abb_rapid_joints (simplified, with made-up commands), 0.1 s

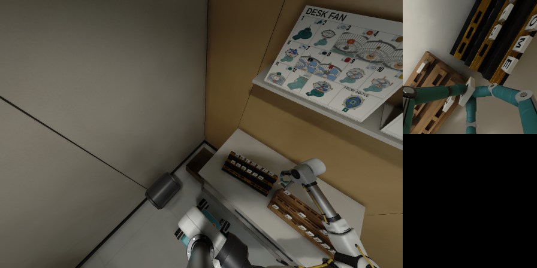R joints 79 47 -77 110 84 -97 54, 563 -208 202, 0 0 -100, 99 12 0, 3, tips 0 -11 197, 3 5 196, -4 5 196. Torso joints 432. Base. Camera 35 38 1126, 41 38 -83, 67 -74 -1
MoveAbsJ [79.4,47.3,-77.0,109.7,84.1,-97.2,54.2], v10, fine, tool0;
g_MoveTo 2.8;
Set_thumb [0.0,-11.0,197.4];
Set_index [3.0,5.0,196.4];
Set_middle [-4.4,4.9,196.3];
Set_torso [432.3];
Set_base [0.0,0.0,0.0];

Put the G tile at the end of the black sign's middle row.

MoveAbsJ [76.0,41.6,-79.0,108.6,80.3,-94.6,57.6], v400, fine, tool0;
g_MoveTo 38.3;
Set_thumb [0.0,17.4,184.9];
Set_index [-26.9,-15.2,178.3];
Set_middle [25.4,-14.5,178.4];
Set_base [0.0,-0.1,0.0];
